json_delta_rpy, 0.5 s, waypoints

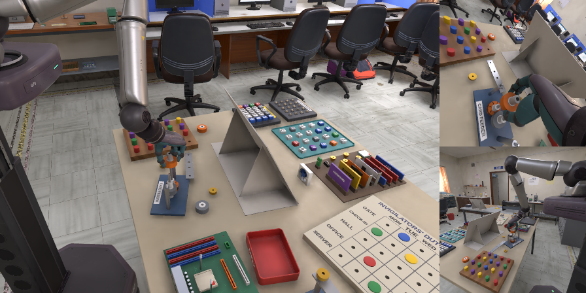R 459 61 139, 0 0 -100, 67 74 0, 37, tips 15 19 124, 24 71 126, 6 71 125, -10 42 56, -22 42 51. Camera 604 -729 749, 1 82 -57, 100 1 4

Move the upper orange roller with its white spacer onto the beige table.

{"arm": {"position": {"x": 9.1, "y": -73.4, "z": 24.1}, "rotation": {"roll": 0.3, "pitch": 0.3, "yaw": -11.8}, "grip": 0.23, "thumb": {"thumb_x": 0.8, "thumb_y": 13.9, "thumb_z": -2.7}, "index": {"index_x": -0.8, "index_y": -7.3, "index_z": -1.3}, "middle": {"middle_x": -0.1, "middle_y": -6.9, "middle_z": -2.1}, "ring": {"ring_x": -0.2, "ring_y": 0.2, "ring_z": -0.2}, "little": {"little_x": 0.8, "little_y": -0.8, "little_z": 0.7}}}
